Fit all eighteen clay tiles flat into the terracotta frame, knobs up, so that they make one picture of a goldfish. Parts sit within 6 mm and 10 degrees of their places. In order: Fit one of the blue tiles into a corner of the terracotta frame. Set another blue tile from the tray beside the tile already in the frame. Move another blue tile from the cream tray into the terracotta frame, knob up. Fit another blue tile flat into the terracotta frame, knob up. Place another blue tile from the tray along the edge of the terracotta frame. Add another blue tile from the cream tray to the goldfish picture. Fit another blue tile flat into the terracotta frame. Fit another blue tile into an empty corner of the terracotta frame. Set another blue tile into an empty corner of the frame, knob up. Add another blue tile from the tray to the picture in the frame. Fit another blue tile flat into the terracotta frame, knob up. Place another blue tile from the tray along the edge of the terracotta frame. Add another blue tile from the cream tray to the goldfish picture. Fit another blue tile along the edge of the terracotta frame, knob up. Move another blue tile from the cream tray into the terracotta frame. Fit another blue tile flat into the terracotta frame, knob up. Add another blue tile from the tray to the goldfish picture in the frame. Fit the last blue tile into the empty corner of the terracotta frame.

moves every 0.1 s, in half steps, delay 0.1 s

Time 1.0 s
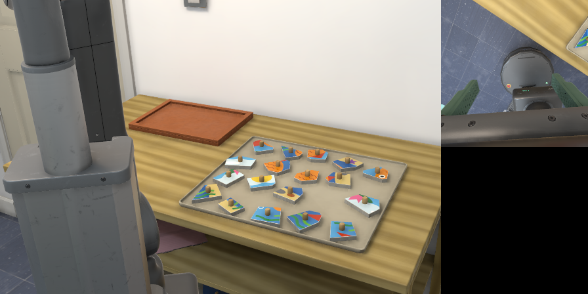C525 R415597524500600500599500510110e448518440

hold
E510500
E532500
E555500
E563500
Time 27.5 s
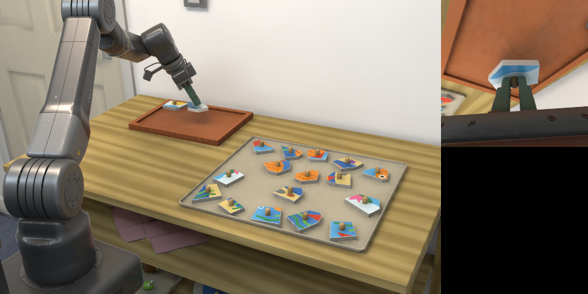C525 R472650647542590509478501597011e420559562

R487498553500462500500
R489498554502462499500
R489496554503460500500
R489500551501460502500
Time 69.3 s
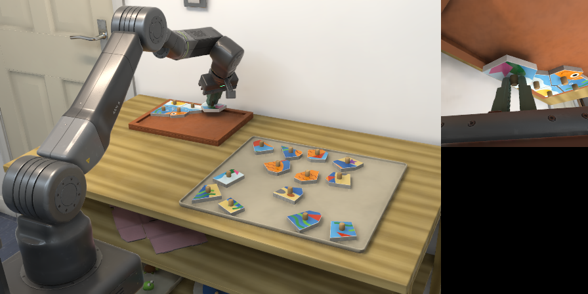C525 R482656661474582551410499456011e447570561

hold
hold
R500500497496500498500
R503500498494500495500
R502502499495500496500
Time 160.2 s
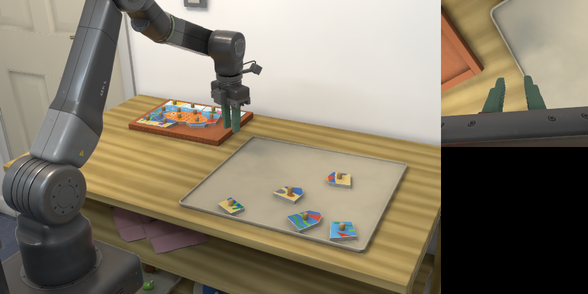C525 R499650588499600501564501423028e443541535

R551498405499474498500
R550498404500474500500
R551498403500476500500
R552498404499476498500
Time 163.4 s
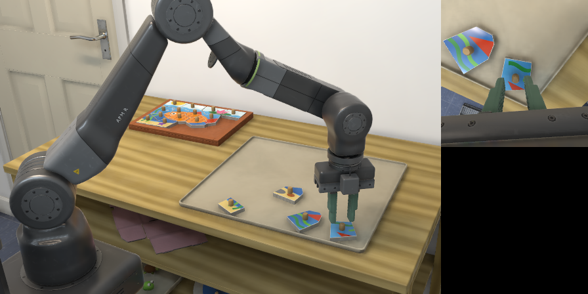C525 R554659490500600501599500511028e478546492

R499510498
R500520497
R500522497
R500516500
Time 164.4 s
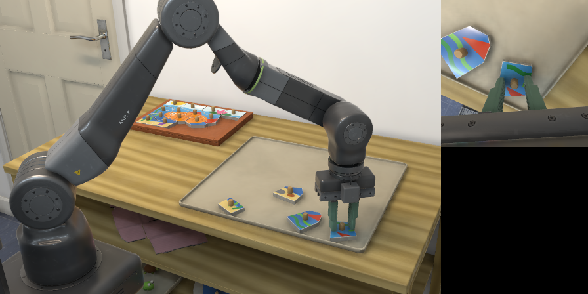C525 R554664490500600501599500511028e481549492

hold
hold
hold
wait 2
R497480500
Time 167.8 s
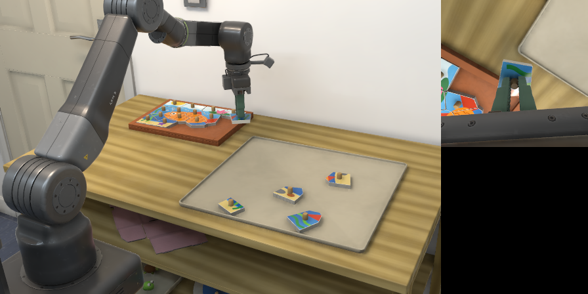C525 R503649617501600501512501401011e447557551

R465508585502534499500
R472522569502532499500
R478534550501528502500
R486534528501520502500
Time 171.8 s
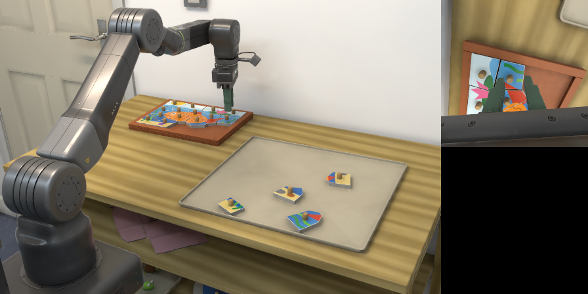C525 R497651636500600500485500401028e445570562

R562494410500470500500
R565498407500470500500
R566498406500470500500
R566498406499470498500
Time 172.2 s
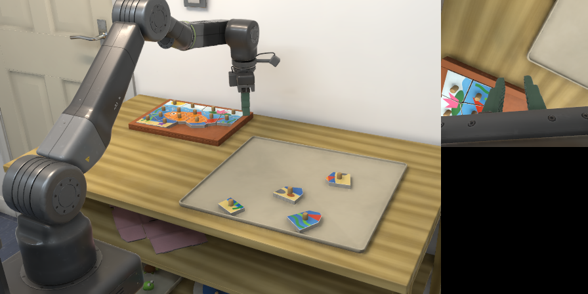C525 R510650618500600500507500400028e452561552

R565498407499470498500
R564498406500470500500
R564498406500470500500
R564498406500468500500
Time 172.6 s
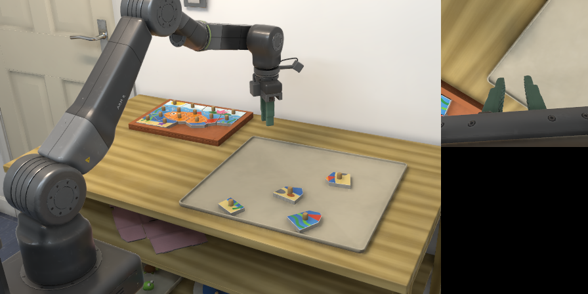C525 R525650598500600500530501405028e459556542

R565498407499468498500
R565498407499470498500
R563500408500470500500
R565500407500470500500
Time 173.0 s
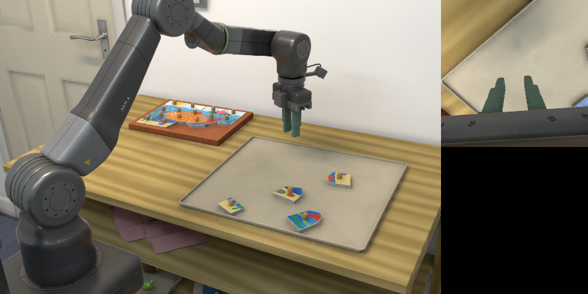C525 R539650577500600500551500414028e466554533

R565500407499470498500
R562500410499470498500
R557504416500470500500
R548516428500470500500
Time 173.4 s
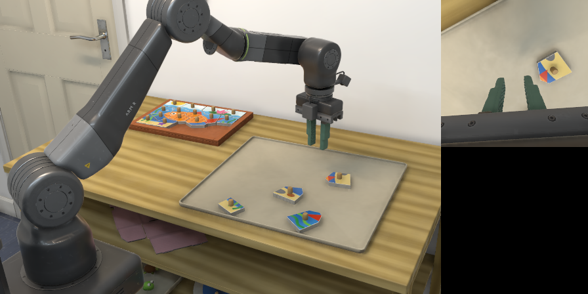C525 R553650558500600500569500428028e475555524

R537534444499472498500
R525540463499478498500
R513532480502488499500
R503518490502496499500
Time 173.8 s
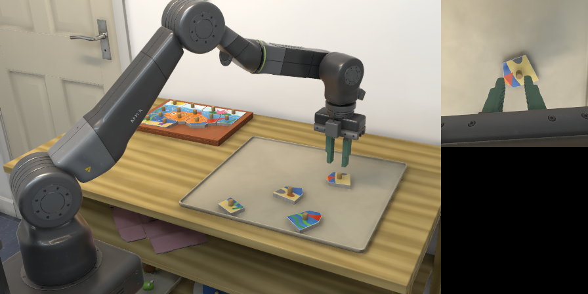C525 R562656545499600500582500443028e482560519

R498504497499498498500
hold
R498498501
hold
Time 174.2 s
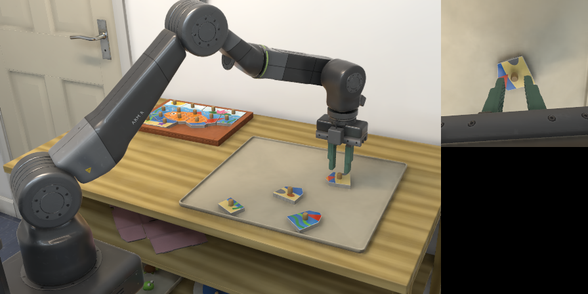C525 R563659544500600500584500445028e482561519

R497504500
R498516501
R498522501
R497520500
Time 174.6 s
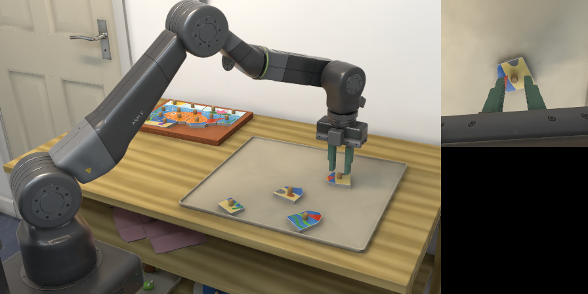C525 R563661544500600500584500445028e483562520

R497512500
R497506500
R497500500
hold
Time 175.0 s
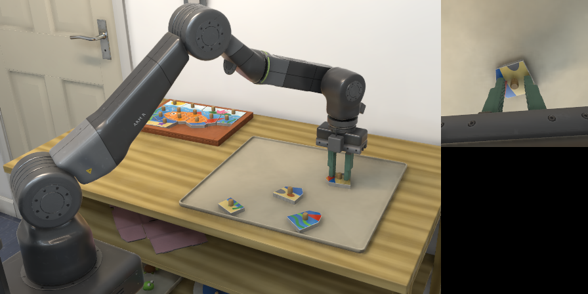C525 R563664544500600500584500445028e484563520

R497496500500500500479
hold
hold
hold
hold
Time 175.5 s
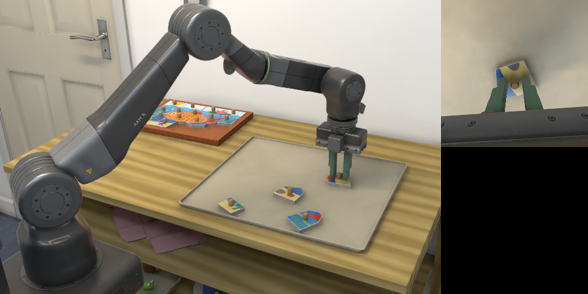C525 R563664544500600500584500445013e484563520

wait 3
R497498500500500500504
R497496500
R497480500
R496460501502502499500
R486444508502510499500
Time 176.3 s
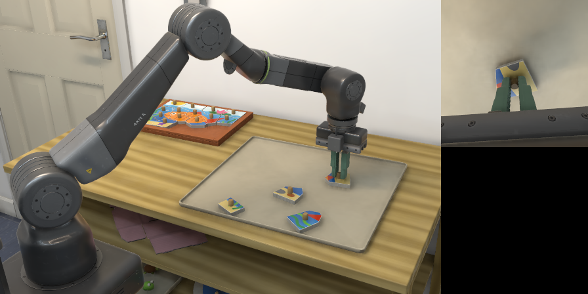C525 R563663544500600500584500445011e484562520

R472438519500520500500
R452450539498530501500
R433468554498536501500
R420486564500538500500
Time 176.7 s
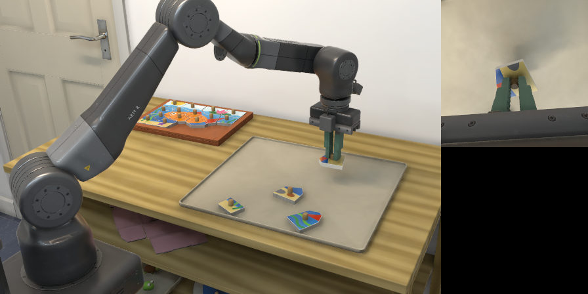C525 R558651549500600500575500434011e477556520

R416492567500540500500
R415496570501540502500
R415498570501540502500
R414498569502540499500
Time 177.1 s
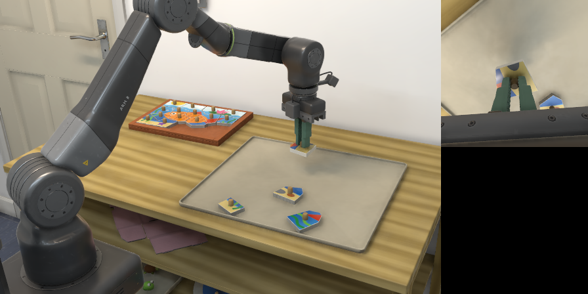C525 R540650564500600500553500415011e466549526

R414498569500538500500
R414496569500538500500
R415498570501540502500
R415498570501540502500
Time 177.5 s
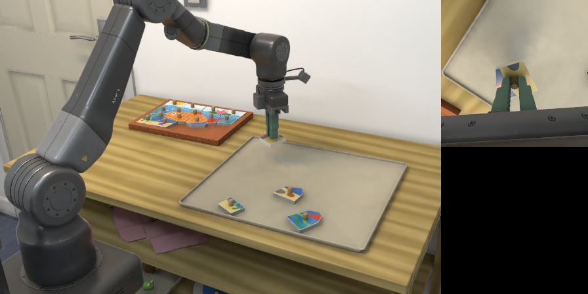C525 R522650579500600500526500403011e456546532

R414498569500540500500
R414498569500540500500
R414498569503540500500
R417498569503540500500
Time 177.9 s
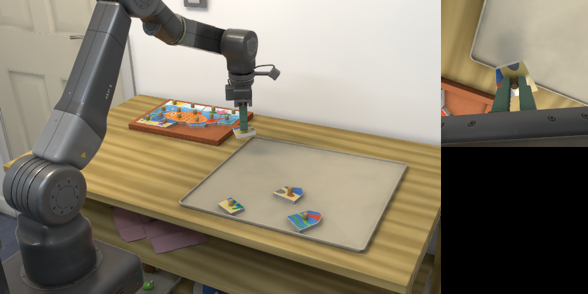C525 R504650594500600500496500400011e446545538

R417498569500540500500
R415498570500538500500
R414498569501538502500
R416498567501540502500
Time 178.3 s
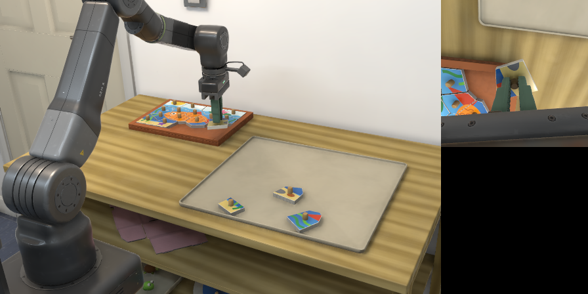C525 R486650610501600500467500406011e437546544

R417498566500540500500
R420502564500540500500
R427506559501540502500
R443522547501536502500
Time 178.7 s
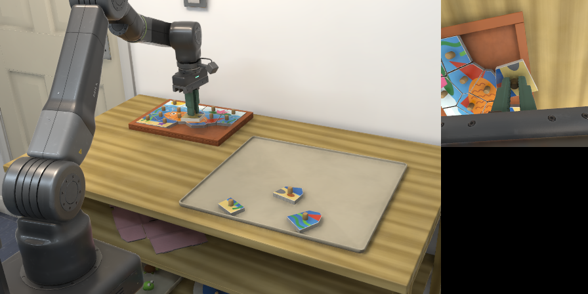C525 R468650624500600500441500419011e429549551

R458534535502532499500
R476534518502522499500
R489524509501512502500
R497512500
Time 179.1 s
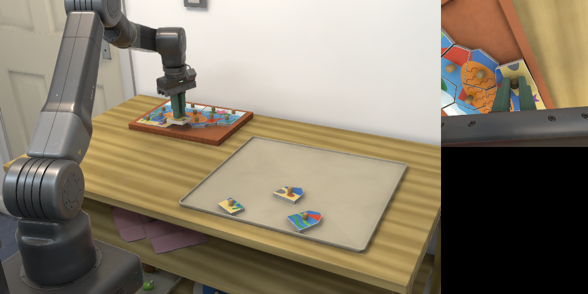C525 R458656633501600500424501435011e424554557

hold
hold
hold
R502502499499500498500
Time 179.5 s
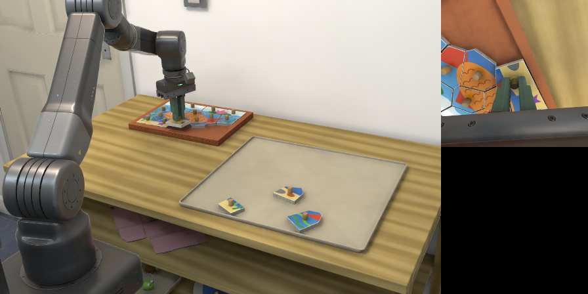C525 R458658633500600500423500437011e424555558

R502506499
R500512497
R500514497502500499500
R500514497
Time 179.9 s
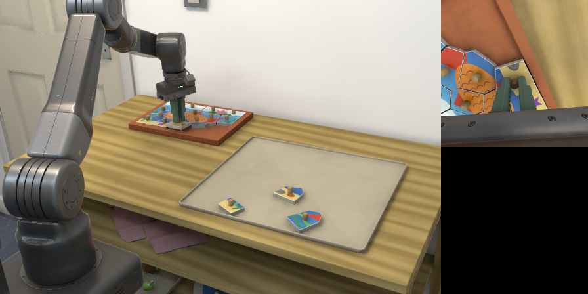C525 R458660633500600500423500437011e424556559

R500512497
R500506497
hold
hold
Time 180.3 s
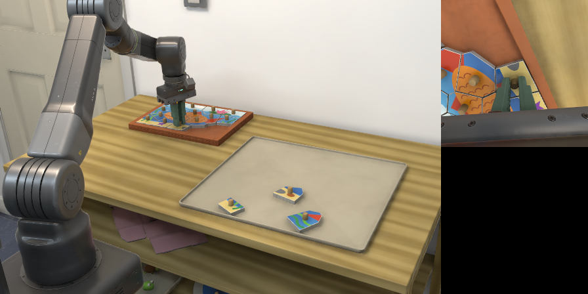C525 R458662633501600500423501437011e425557559

R499498498500500500517
hold
hold
R500498497
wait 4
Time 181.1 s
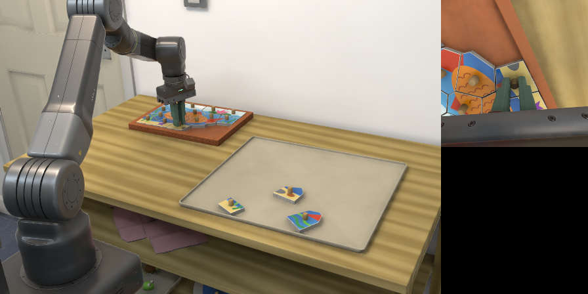C525 R458662633501600500423501437013e424557559

hold
hold
R500490497
R500472497
R505456491
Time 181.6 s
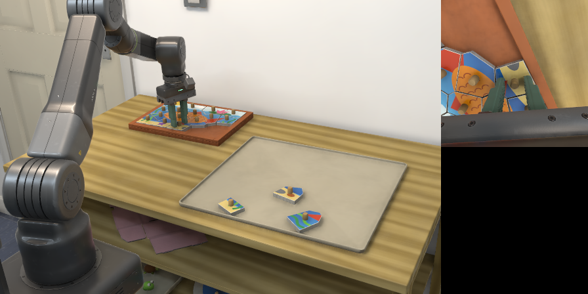C525 R458662633501600500423501437028e424556559

R513444477
R524448456
R537466434500502500500
R549484417
